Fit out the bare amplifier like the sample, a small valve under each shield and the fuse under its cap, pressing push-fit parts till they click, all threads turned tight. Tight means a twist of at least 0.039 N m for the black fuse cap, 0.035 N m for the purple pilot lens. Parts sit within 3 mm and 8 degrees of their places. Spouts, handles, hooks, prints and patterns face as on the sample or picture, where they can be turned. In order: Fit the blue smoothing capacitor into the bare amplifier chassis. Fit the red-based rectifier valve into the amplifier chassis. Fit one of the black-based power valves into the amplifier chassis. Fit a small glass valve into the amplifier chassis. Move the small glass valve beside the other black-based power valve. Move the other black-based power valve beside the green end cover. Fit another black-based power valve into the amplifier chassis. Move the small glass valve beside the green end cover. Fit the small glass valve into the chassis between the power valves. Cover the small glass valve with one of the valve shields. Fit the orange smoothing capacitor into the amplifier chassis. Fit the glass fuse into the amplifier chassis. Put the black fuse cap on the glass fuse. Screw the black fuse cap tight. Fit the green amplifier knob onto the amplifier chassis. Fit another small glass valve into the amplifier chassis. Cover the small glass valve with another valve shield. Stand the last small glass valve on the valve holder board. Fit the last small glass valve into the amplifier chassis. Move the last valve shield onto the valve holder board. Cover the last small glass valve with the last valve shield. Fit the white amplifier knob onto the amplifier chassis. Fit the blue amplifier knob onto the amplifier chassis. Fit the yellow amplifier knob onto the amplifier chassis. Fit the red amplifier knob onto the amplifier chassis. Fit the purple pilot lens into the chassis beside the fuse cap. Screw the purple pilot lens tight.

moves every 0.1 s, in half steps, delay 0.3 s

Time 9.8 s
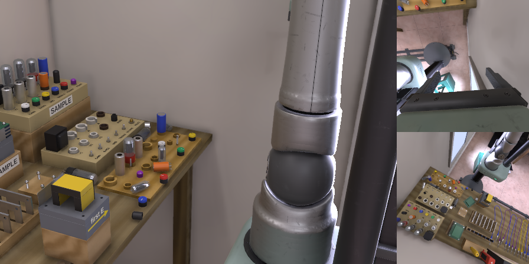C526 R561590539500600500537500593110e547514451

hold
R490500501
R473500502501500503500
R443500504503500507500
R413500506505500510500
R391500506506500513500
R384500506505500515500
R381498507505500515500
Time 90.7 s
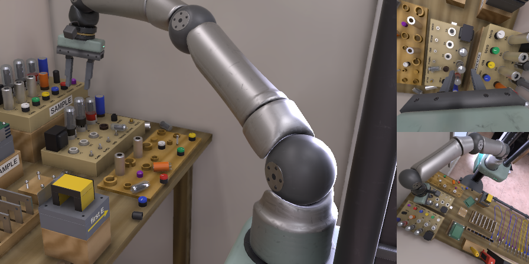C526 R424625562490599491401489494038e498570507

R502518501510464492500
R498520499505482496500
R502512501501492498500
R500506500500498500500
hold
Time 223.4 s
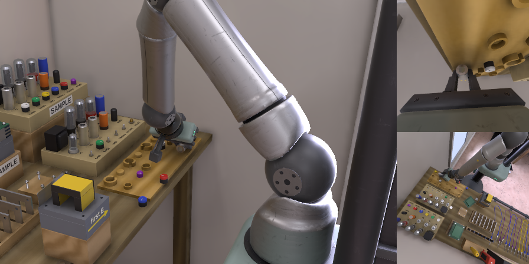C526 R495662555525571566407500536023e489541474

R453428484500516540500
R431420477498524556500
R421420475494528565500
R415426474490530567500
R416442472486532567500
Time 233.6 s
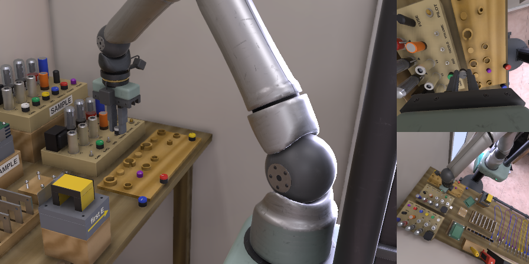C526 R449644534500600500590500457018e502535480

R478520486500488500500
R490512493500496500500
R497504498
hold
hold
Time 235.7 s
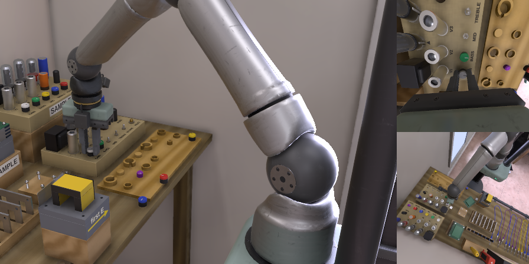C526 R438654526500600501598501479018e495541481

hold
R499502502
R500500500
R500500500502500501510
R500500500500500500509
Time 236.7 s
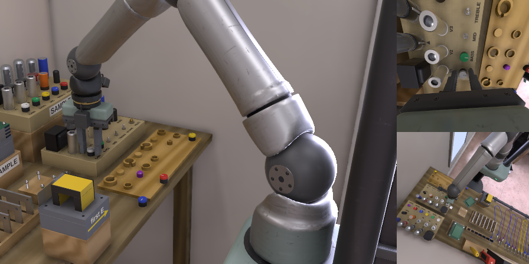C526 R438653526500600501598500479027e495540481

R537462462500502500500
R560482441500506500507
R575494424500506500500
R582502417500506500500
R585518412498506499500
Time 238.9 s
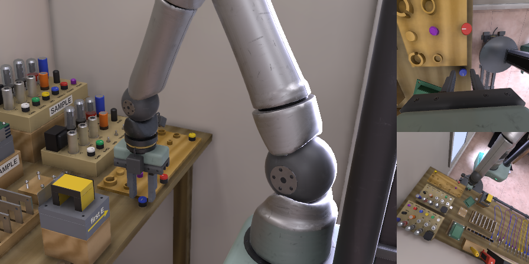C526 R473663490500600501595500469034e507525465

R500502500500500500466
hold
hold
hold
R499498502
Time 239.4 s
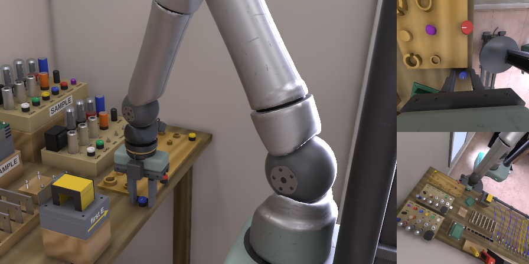C526 R473666490500600501595500470019e506526466

R498488503500498500500
R497476508500494500500e523488501
R490454527500480500500e536484504
R480436554500466500500e540484504
R472428577498450499500e535492516
R466432597500436500500
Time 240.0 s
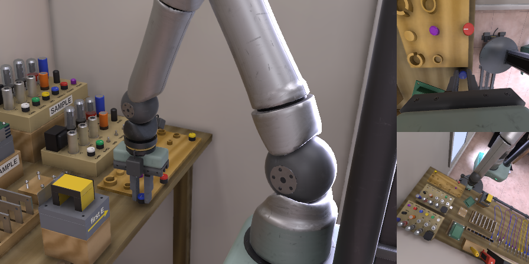C526 R472662492500600501596500474018e510524465

R462452607500430500500
R461472605500430500500
R461490605500430500500
R461498605502428501500
R462500607502428501500
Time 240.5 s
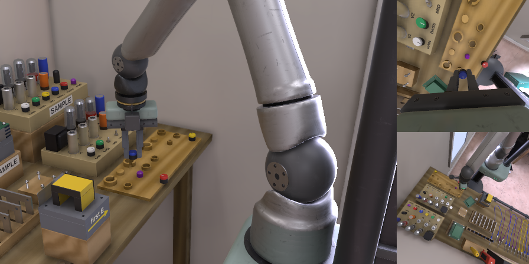C526 R464645516500600500596500528018e515526476

R463500605502430501500
R464504596502436501500
R469510582500446500500
R479516555500464500500
R489520528503480499500
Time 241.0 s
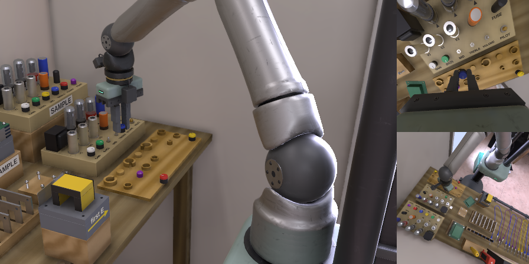C526 R453644545500600500558500582018e512542495

R496512509
R499504502502498501500
hold
hold
R498508499
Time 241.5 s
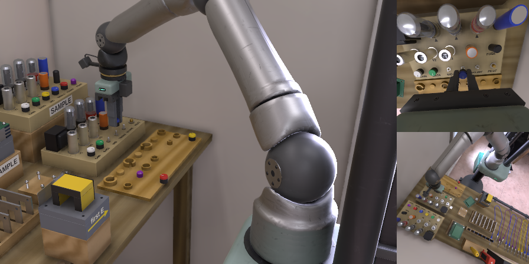C526 R449648556500600501536499593018e510549501

R499516497499498502500
R501518498
R500514500500500500500
R499514502
R500516500
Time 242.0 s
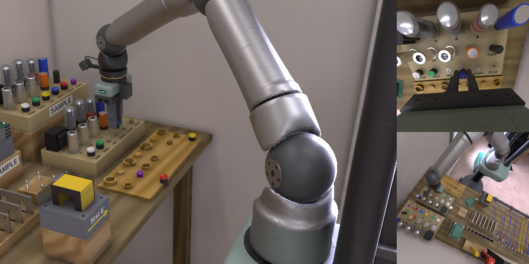C526 R449650555499600500535500594018e510550502

R500522500
R500528500
R500532500
R501542498
R501546498
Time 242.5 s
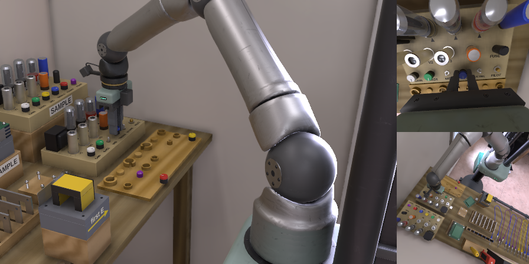C526 R449654555499600500535500593018e509551503

Re499520513
hold
hold
R501524498
R501506498
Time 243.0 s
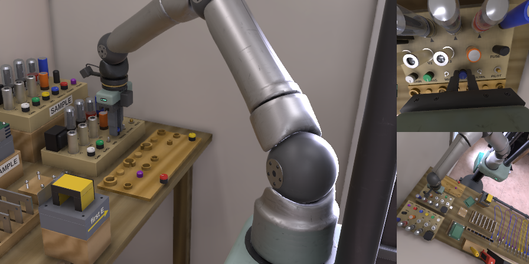C526 R449654555499600501536499593018e509552503

R501502498
R501502498500500500510
R501502498500500500509
hold
R500500500
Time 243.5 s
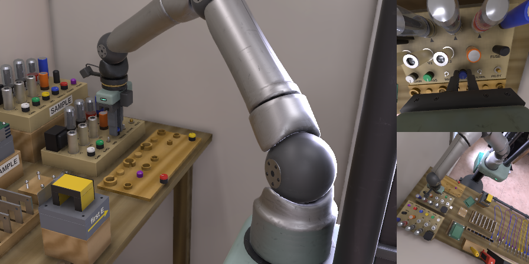C526 R449654555499600501536500593018e510552503

R500498500
R500490500
R500478500
R503462502
R512452503
R533460507
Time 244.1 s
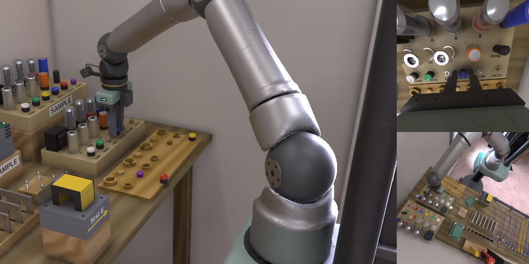C526 R449653555499600501536500593027e510550502

R556474512498502499500
R581488521498504499500
R598496525500506500507
R604502527500506500500
R602504526500504500500
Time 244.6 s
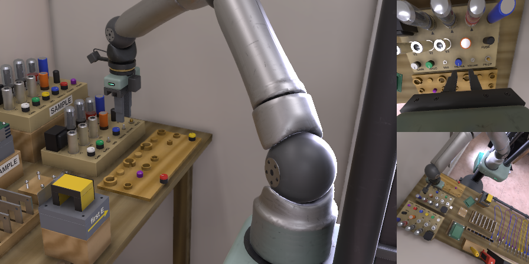C526 R459643557499600500537500593027e518544500

R604516527498504499500e555492507
R602530526499504497500e551502514
R586550522501504498500
R566558516500504500500
R540546509
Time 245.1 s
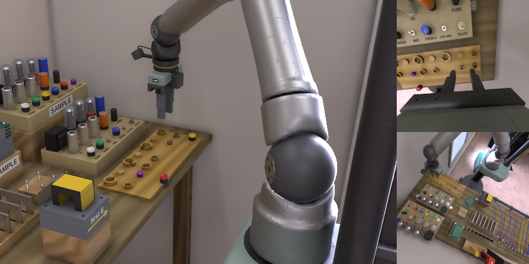C526 R488645564500600500541500591034e533540501

R518530505
R504514500
hold
hold
hold
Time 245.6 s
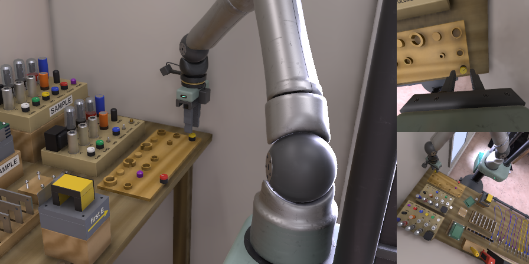C526 R500657567500600500543500590034e537544505

R500508500
R499516502
R499522502
R500522500
R501518498
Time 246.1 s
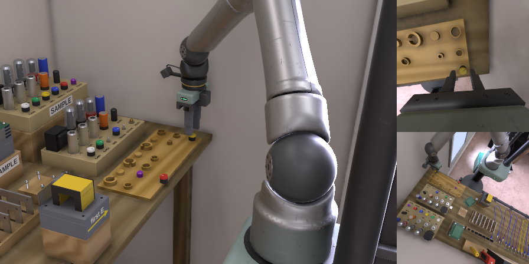C526 R500658567500600500543500590034e537544505

R500512500
hold
R500502500500500500466
hold
hold
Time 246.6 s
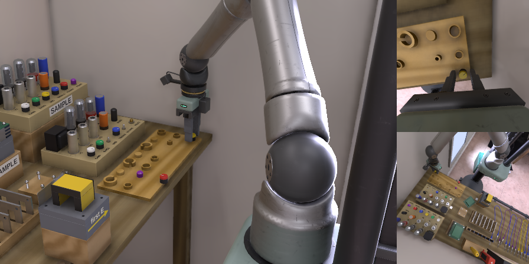C526 R500663568500600500543500590034e536547507

hold
R500498500
R498488499500502500500
R494474498500508500500
R481452493500522500500
R465434487500540500500
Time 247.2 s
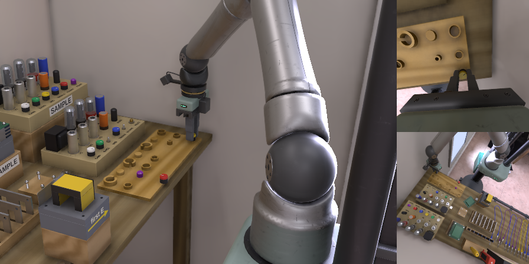C526 R500662567500600500543500590018e536546507

R449432479500556500500
R440444475500568500500
R436464473500574500500
R436482473500576500500
R435494475500576500500e456500483
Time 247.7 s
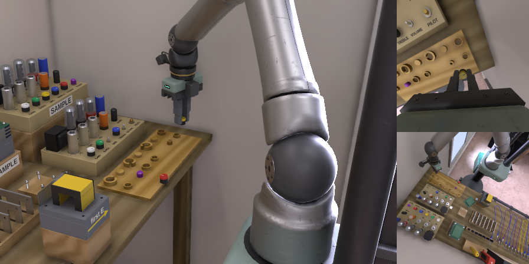C526 R489646563500600500577500564018e528538498

R435500475500576500500
R436502473499576502500
R435500472499574502500
R436500473500574500500
R435500475500576500500
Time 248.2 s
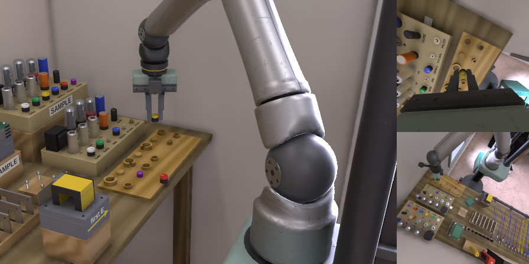C526 R471644556500600500600500497018e515538492

R435500475500576500500
R437502476500574500500
R441504477500568500500
R449508479500560500500
R466516486502542501500
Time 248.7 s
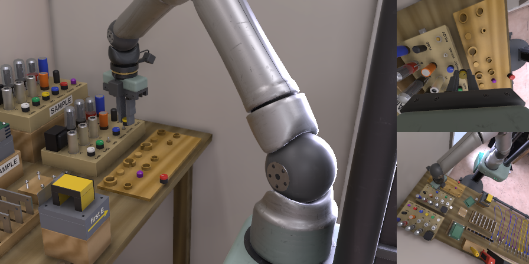C526 R454644549500600500574500432018e501540486

R483520494502522501500
R495514497
R500504500500502500500
R500500500
hold
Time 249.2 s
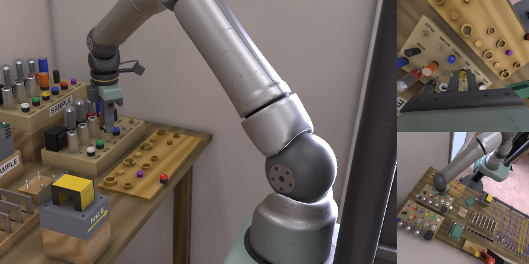C526 R446648546500600501547501412018e494543484

R500502500
R502506501
R502514501499498497500
R500516500
R500514500500500500500
R500514500
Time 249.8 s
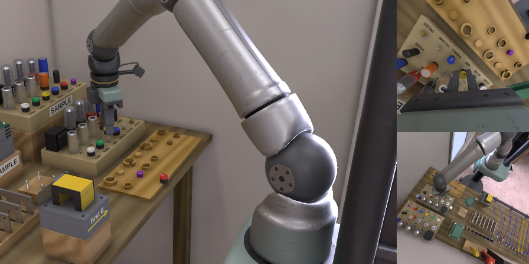C526 R446649546501600500548500412018e493544484

R500516500
R500522500
R500526500
R500532500
R500542500
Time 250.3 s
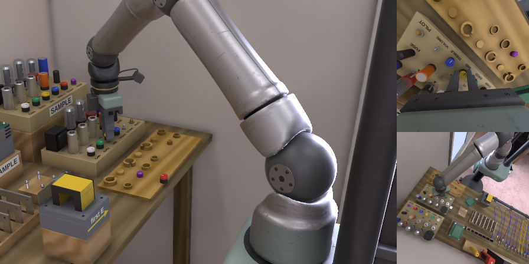C526 R446653546501600500548500412018e492546485

R500544500
R500544500
R498502503500500500500
hold
hold
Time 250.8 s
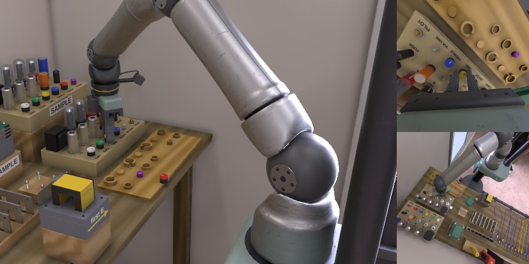C526 R446654546500600501548500412018e492547486

hold
hold
R499502502
R499502502502500501510
R499502502500500500509
hold
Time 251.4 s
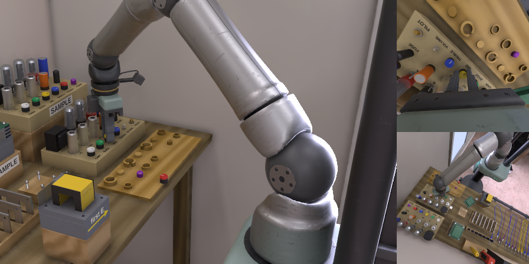C526 R446654546500600500548500412018e492546485

hold
R500498500
R500488500
R501474498
R506458494
R514448485500502500500
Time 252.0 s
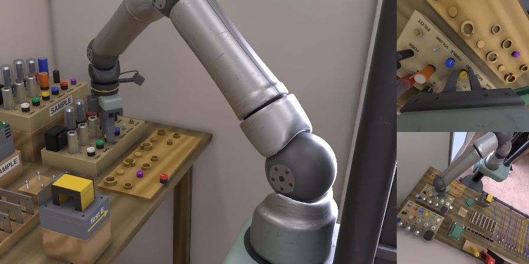C526 R446654546500600500548500412027e492546485

R536458466500506500500
R562480445500510500507
R579494429500512500500
R589500422500514500500
R591510418500514500500
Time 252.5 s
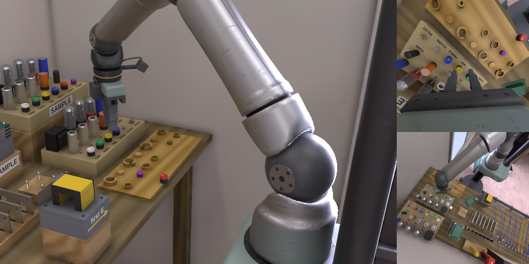C526 R451643540500600500545500411027e499535477

R590522420500514500500
R581544426498512499500
R568562439498510499500
R544558462
R522538481500504500500
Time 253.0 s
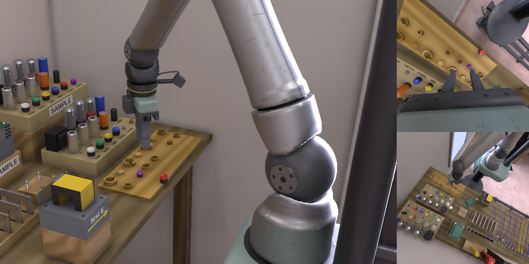C526 R475646519499600501533501406034e511523465

R507520493
hold
hold
hold
R499508502498500499500e500504512
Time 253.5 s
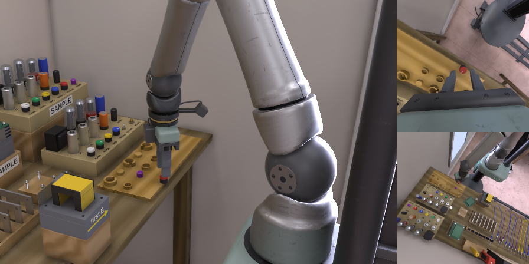C526 R484657511500600501529501404034e510524467

R499516502e495508518
R501520503
R500520500500498500500
R501516498
R500510500
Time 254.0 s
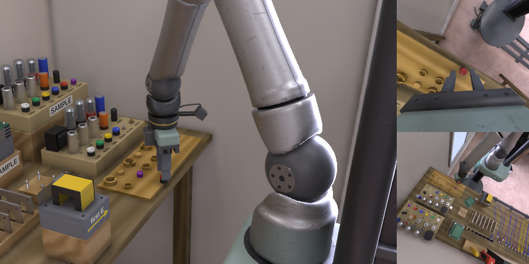C526 R484660512500600500529500404034e509526469

R500506500
R500502500500500500466
R500500500
hold
hold
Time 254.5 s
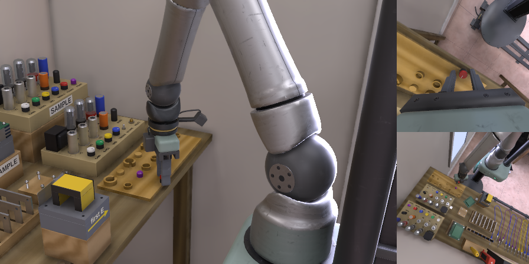C526 R484663511500600500529500404019e508527471

R500498500
R499488502500498500500
R498474503500492500500
R491450513500476500500
R487432525500458500500
R482432536500442500500
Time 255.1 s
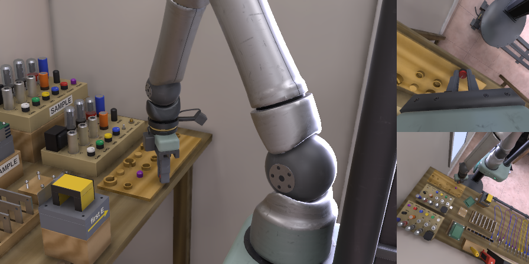C526 R483661512500600500531500405018e509526470

R476444541500430500500
R472466546498424499500
R474486545498424499500
R474498545500422500500
R474500545502422501500
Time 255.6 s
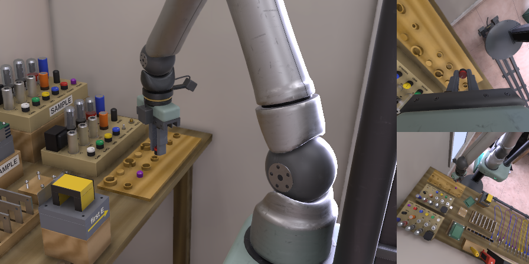C526 R478645520500600500573500432018e515523469

R472500546500424500500
R474500545500424500500
R474502545500422500500e507524545
R475500546500422500500
R475500546500424500500
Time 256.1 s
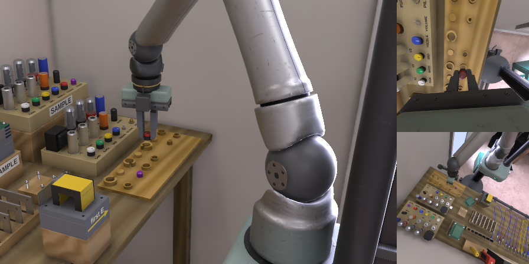C526 R471644533501600500600499499018e514528480

R474500545499424502500
R474500545499424502500
R475500546502422501500
R475500543502422501500
R474502545500422500500
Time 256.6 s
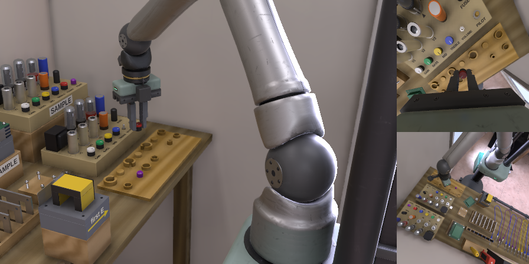C526 R465644544500600500579500561018e515535490

R474502545500424500500
R474502545500424500500
R476504541502430501500
R479508536502438501500
R488514523500458500500
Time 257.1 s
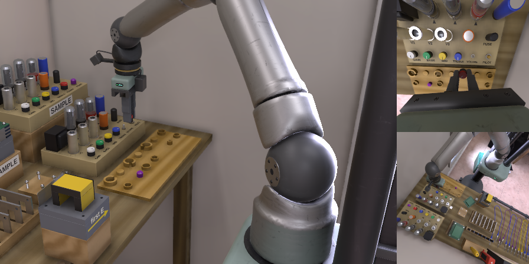C526 R457644558500600499510500599018e515548503

R492522512500478500500
R497516505
hold
R500498500500500500500
hold
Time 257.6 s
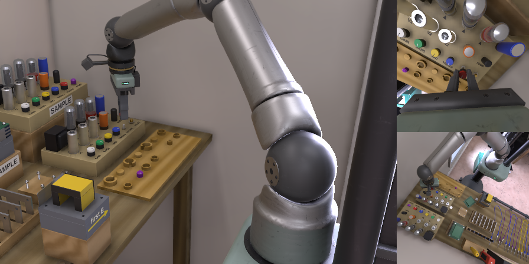C526 R453648565500600500469500595018e514555508

R500502500
R501508498
R501512498499498502500
R501514498
R500514500502500501500
R500514500
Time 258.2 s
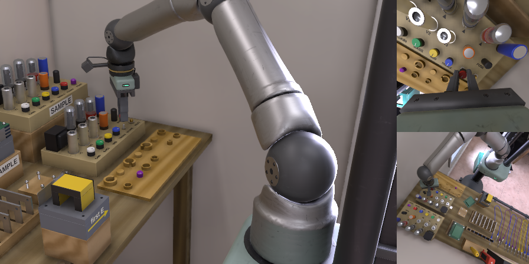C526 R453649565500600500469500595018e514555508

R500516500
R500522500e502514511
R500528500
R500534500
R500544500
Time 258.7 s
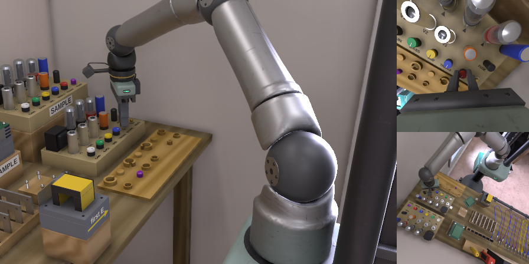C526 R453653565499600500468499595018e514557509

R500546500
R500546500
hold
hold
R498524499
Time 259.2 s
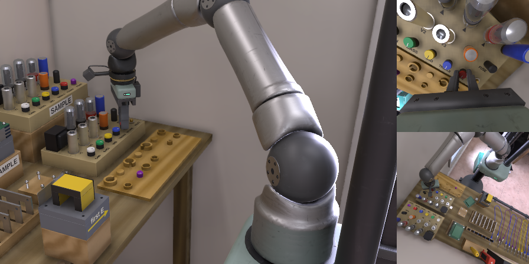C526 R453654565499600501469499595018e514558510

R498508499
R498504499
R498502499500500500510
R498502499500500500509
R500502500
hold
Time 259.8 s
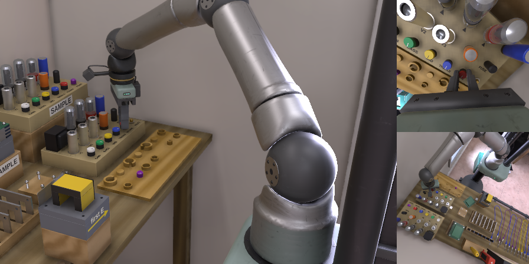C526 R453654565500600500468500595028e514558509

R502498501
R500486500
R501472498
R503456492500498500500
R506450480501496498500
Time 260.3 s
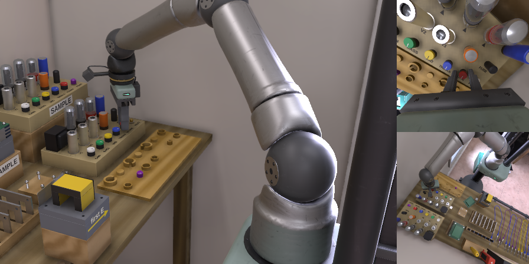C526 R453653565499600500468500595027e514557509

R515462450502490497500
R525480421504484493503
R533492400505478492500
R537500388505476489500
R540512386505476489500
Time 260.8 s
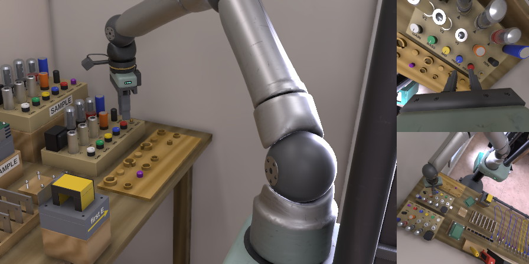C526 R456644557501600502463499593029e517549504

R538524389505476489500
R533544400502478489500e497476467
R527560417501482491500
R518554450500490496500
R509536475501496498500
